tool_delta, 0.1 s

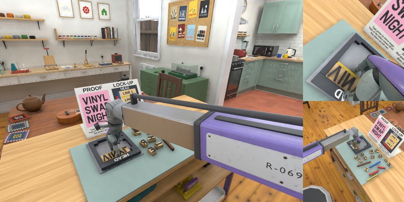R -168 507 596, 24 91 -35, -52 42 74, 27, tips 15 16 122, 15 81 123, 6 36 87, -9 31 78, -19 33 71. Base. Camera 550, 0 38 92, 100 -1 0

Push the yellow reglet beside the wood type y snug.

R500505497500500500499t500500500i500498500m500500500r500500499l500500500
